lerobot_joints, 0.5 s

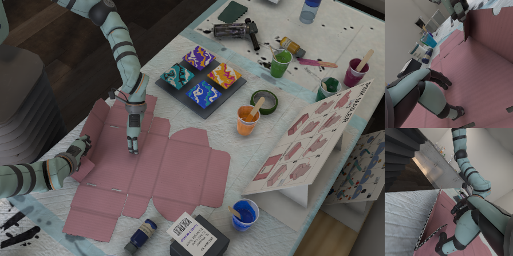R joints 90 61 -124 109 33 21 25, 398 -119 67, 3 30 -95, 11 95 30, 30, tips 12 10 91, 13 69 91, 5 36 62. L joints 57 27 -60 76 86 -56 -10, 509 -3 15, 1 -1 -100, -30 95 -1, 50, tips 13 -8 104, 18 -71 105, 4 -71 105. Torso joints 247. Base. Camera 818 -623 1089, -11 56 -82, 96 26 5
{"right_j1.pos": 89.8, "right_j2.pos": 61.1, "right_j3.pos": -123.5, "right_j4.pos": 108.8, "right_j5.pos": 32.7, "right_j6.pos": 20.6, "right_j7.pos": 24.6, "right_grip.pos": 37, "right_thumb_x.pos": 11.9, "right_thumb_y.pos": 10.4, "right_thumb_z.pos": 90.6, "right_index_x.pos": 12.9, "right_index_y.pos": 68.7, "right_index_z.pos": 91.1, "right_middle_x.pos": 5.2, "right_middle_y.pos": 36.4, "right_middle_z.pos": 62.4, "left_j1.pos": 57.0, "left_j2.pos": 27.3, "left_j3.pos": -60.1, "left_j4.pos": 75.8, "left_j5.pos": 86.2, "left_j6.pos": -55.9, "left_j7.pos": -9.7, "left_grip.pos": 62, "left_thumb_x.pos": 12.8, "left_thumb_y.pos": -8.0, "left_thumb_z.pos": 104.1, "left_index_x.pos": 18.1, "left_index_y.pos": -71.0, "left_index_z.pos": 105.2, "left_middle_x.pos": 3.6, "left_middle_y.pos": -70.9, "left_middle_z.pos": 105.0, "t1.pos": 246.6, "forward.pos": 0.0, "left.pos": 0.0, "turn_left.pos": 0.0}

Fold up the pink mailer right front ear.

{"right_j1.pos": 86.9, "right_j2.pos": 59.4, "right_j3.pos": -122.8, "right_j4.pos": 110.6, "right_j5.pos": 30.9, "right_j6.pos": 19.4, "right_j7.pos": 22.2, "right_grip.pos": 37, "right_thumb_x.pos": 11.9, "right_thumb_y.pos": 10.5, "right_thumb_z.pos": 90.0, "right_index_x.pos": 12.1, "right_index_y.pos": 68.5, "right_index_z.pos": 91.1, "right_middle_x.pos": 5.6, "right_middle_y.pos": 36.2, "right_middle_z.pos": 62.0, "left_j1.pos": 56.4, "left_j2.pos": 26.9, "left_j3.pos": -60.3, "left_j4.pos": 74.6, "left_j5.pos": 86.2, "left_j6.pos": -55.3, "left_j7.pos": -11.1, "left_grip.pos": 68, "left_thumb_x.pos": 11.9, "left_thumb_y.pos": -5.4, "left_thumb_z.pos": 104.7, "left_index_x.pos": 17.2, "left_index_y.pos": -70.0, "left_index_z.pos": 105.2, "left_middle_x.pos": 3.7, "left_middle_y.pos": -74.4, "left_middle_z.pos": 106.0, "t1.pos": 246.0, "forward.pos": 0.0, "left.pos": 0.0, "turn_left.pos": 0.0}
